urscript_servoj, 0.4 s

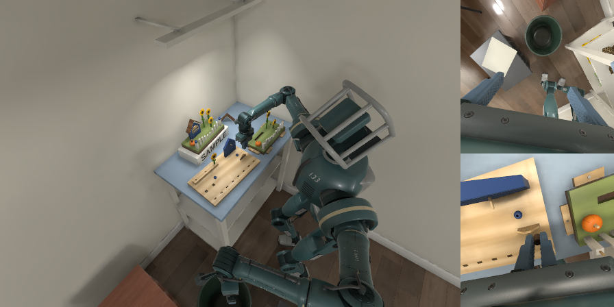R joints 68 90 -73 124 -93 86 -98, 331 -389 104, 1 0 -100, -74 -67 -1, 12. L joints -38 129 37 96 119 -81 28, 459 341 239, 0 0 -100, 0 -100 0, 110. Torso joints 410. Base. Camera 427 508 1060, 0 -66 -75, -100 7 -6
servoj([1.1869, 1.5704, -1.2673, 2.1594, -1.6183, 1.4982, -1.7156]) # right
rq_move(228) # right
servoj([-0.6561, 2.2504, 0.6476, 1.6707, 2.0843, -1.4059, 0.4800]) # left
rq_move(0) # left
set_torso([0.410])
set_base([0.000, 0.000, 0.0000])

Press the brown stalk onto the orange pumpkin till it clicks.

servoj([1.2396, 1.8859, -1.3763, 2.2558, -1.5688, 1.4120, -1.9260]) # right
rq_move(255) # right
servoj([-0.6569, 2.2510, 0.6473, 1.6706, 2.0836, -1.4051, 0.4801]) # left
set_base([0.000, 0.000, -0.0004])
